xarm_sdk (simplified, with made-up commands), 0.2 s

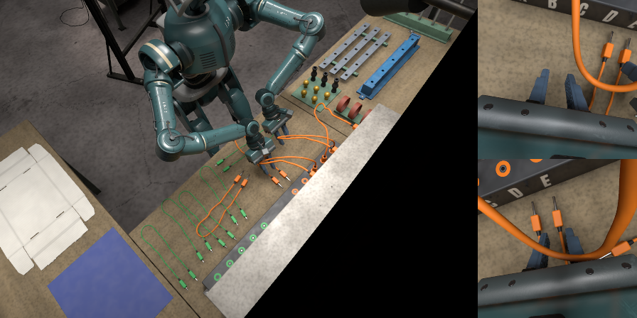R 495 -145 56, 50 -5 -86, -11 -99 -1, 27. L 456 -3 68, 51 -1 -86, -3 -100 -1, 27. Base. Camera 872 -577 1134, -40 31 -86, 72 68 -9
right.set_servo_cartesian([494.7, -145.4, 56.0, -179.4, -30.2, -6.4])
right.set_gripper_position(212)
left.set_servo_cartesian([456.1, -3.0, 67.8, -179.5, -30.6, -2.1])
left.set_gripper_position(212)
base.move(0.0, 0.0, 0.0)

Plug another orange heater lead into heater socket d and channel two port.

right.set_servo_cartesian([508.9, -148.0, 48.1, -179.8, -29.9, -6.7])
left.set_servo_cartesian([456.0, -3.2, 67.8, -179.5, -30.6, -2.1])
base.move(0.3, 0.0, 0.0)
